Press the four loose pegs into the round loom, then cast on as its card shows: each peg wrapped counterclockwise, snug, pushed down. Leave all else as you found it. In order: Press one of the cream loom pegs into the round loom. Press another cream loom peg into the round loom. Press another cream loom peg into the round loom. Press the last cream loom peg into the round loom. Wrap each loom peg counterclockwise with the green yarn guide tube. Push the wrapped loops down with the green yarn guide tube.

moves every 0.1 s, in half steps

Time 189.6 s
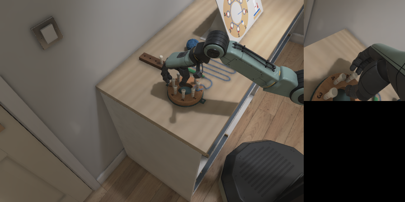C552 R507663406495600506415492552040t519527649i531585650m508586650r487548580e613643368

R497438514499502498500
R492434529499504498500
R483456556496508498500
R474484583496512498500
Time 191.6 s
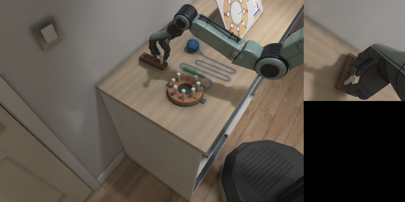C552 R493666449500600500429500570030t520531649i531581650m508580650r487548580e590631389

R500524500t500504500i500496500m500495500
R502514499t500504500i500496500m500495500
Rt500504500i500496500m500495500
R500500500t500504500i500496500m500495500
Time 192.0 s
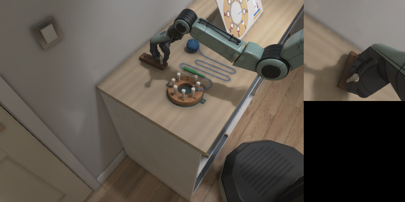C552 R493669449500600500429500570020t520536649i531576650m508574650r487548580e590632388

Rt500504500i500496500m500495500
Rt500504500i500496500m500495500
Rt500504500i500496500m500495500
Rt500504500i500496500m500495500
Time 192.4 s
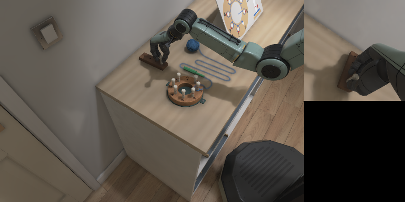C552 R493670449500600500429500570009t520541649i531571650m508567650r487548580e590632388

Rt499504500i500495500m500495500
Rt499500500i500495500m500499499
Ri500495500m500500499
Rt500502499m500498499
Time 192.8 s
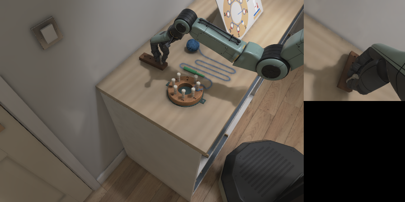C552 R493669449500600500429500570005t520541649i531565650m508566650r487548580e590632388

Rt500507498i499499499m500495499r500500499
Rt501512497i499498498m499493498r500500496
Rt501511497
R500496500r500500496
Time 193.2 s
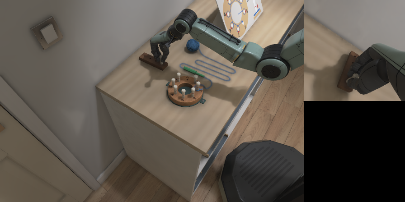C552 R493670449500600500429500570001t520544648i531565649m508564651r487548577e590632388

R500480500t500508498i499497499r500500497
R502460499r500500497
R504440495r500500497
R510426489500502500500r500501497
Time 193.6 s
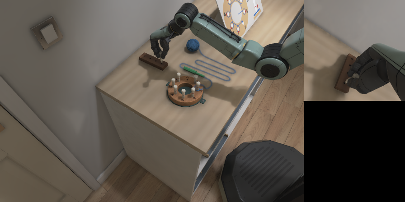C552 R494662448500600500429500570001t520544649i530565649m508564651r487549573e589631389

R520420476502508499500
R533424458502516499500t499510497i499496499m500494497r500501497
R549452436502530499500t499511496m500493496r500501497
R565482419502542499500t499512496i499495498
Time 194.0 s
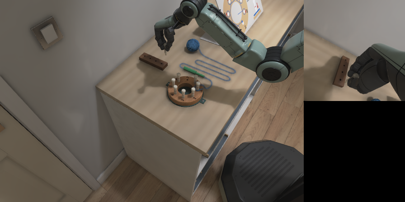C552 R501647440499600502439498579001t520545649i530565649m508564650r487550569e590633384

R572498412503548498500r500501498
R572502412504548500500r500502499
R568510417503546498500
R558524428502540499500
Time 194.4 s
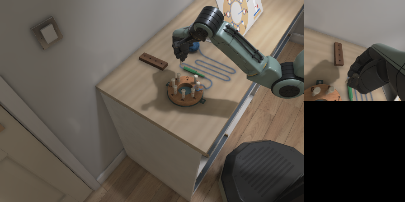C552 R517647421499600505470495595000t520545648i530564649m508564650r487552567e599639372

R536548456501526497500
R515566483
R502564496t499509497i499497499
R500548500t498507497i500498499m499494497
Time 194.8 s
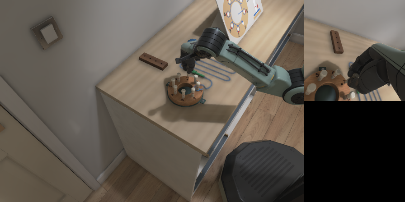C552 R521659416501600506481495598001t520545648i530564649m508564650r487552567e606642368

R500524500t499509497i499497499
Rt499508497i500498499
Rt499508498
R500500500
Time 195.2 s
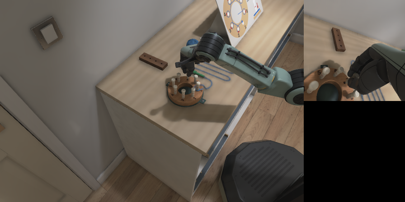C552 R521662416501600505481495598001t520544648i531565649m508564650r487552567e608642367

hold
R497504499
R494506499
R497504499
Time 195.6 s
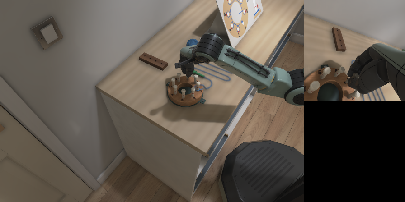C552 R521663415501600505481495598001t520545648i531564649m508564650r487552567e607642367

R499504503
R502504503
R502506503
R501510502
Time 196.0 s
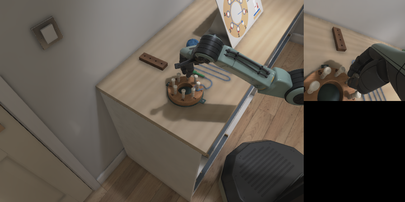C552 R521664416501600505481495598001t520545648i531564649m508564650r487552567e608642367

R500512500
hold
hold
Rt498509497i499497499m500493497
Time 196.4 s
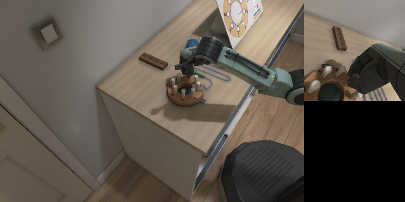C552 R521665416501600505481495598001t520545648i531564649m508564650r487552567e608642367

Rt498511496
R500504500t499514496i499495499m500492496
R502512499501500502500t499517494i498494498m499490495
R502520499500500504500i498493498
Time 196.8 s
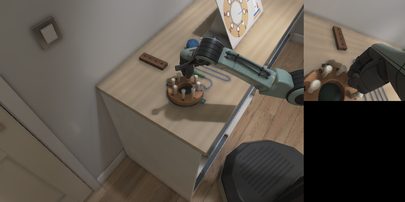C552 R521666416500600506481494598000t520546648i530564649m508564650r487552567e609643367

R502522499
R503526498m500489494
R501532497t502517494i499494497m500490495
R499532498
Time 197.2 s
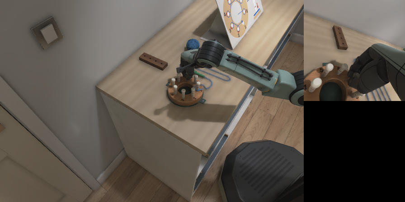C552 R521668416498600506481493598000t520546648i531563649m508564649r487552567e611643367

R499532498
hold
hold
R497516499t501515494m500494497
R497510499t500507497i499501500m500501500r500498503
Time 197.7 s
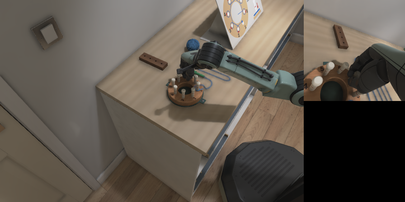C552 R521669415498600506481494598000t521547648i531564649m508561648r487552567e611643366

R498506501t499490500i500512501m501514501r500497508
R498504501t499478501i501519501m501525502r500499508
R498502501t499477502i502521501m501524502r500498508
Rt500486501i499514500m500515501r500499505
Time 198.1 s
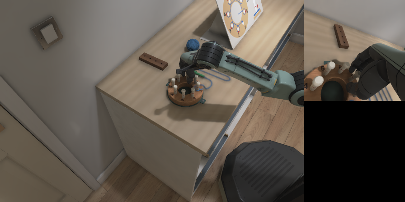C552 R521670416499600506481494598035t520529648i532582650m509584650r487549577e611643367

R500496500i499506500m500504500
R500494500t500499500
R500486500
R500476500
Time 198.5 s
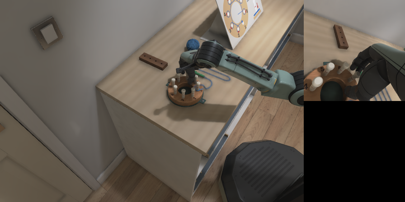C552 R521668415499600506481494598045t520524649i531588650m508588650r487549579e611643367

R500458500
R501442502500498500500
R502432506500486500500
R501432513501472497500
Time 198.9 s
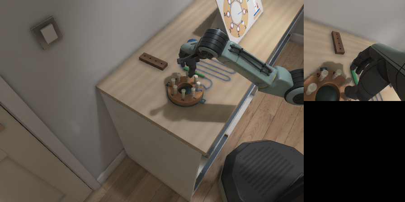C552 R521656416498600506476494597045t520524649i531588650m509588650r487549579e607642368

R504456521500456496500
R506484525499444498500
R507500526497438499500
R505500527499436498500
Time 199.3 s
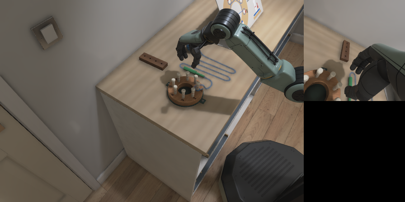C552 R522650421499600504441496580045t520524649i531588650m509588650r487549579e611643371

R504500526499438498500
R503502524499438498500
R504500526500438500500
R506500525497438499500
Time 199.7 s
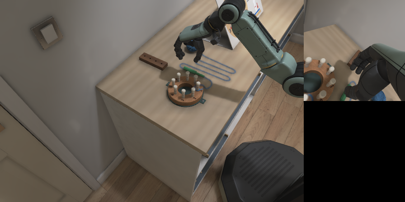C552 R523650426498600503410497544045t520524649i531588650m509588650r487549579e612642377

R506500525497438499500
R504500526499438498500
R503498527499438498500
R503498527499438498500
